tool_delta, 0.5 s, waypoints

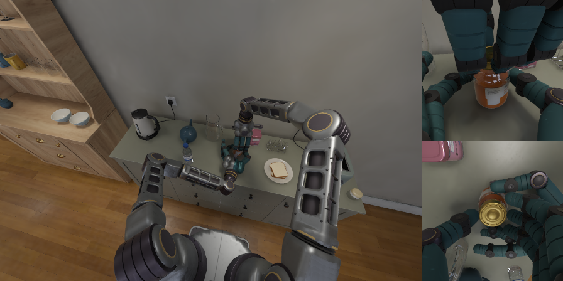R 207 941 718, -1 100 -1, -5 -1 -100, 55, tips 0 -42 231, 37 35 234, 0 41 235, -37 35 233. L 205 1008 710, 31 16 94, 95 1 -32, 63, tips 0 45 231, 37 -125 232, 0 -47 234, -37 -125 232. Camera 1927, 0 79 62, 100 0 0

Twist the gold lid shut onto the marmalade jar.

R500500504500500500485t500505499i500500500m500492498r500500500 L500500500500500500485t500476493i500500500m500539488r500500500
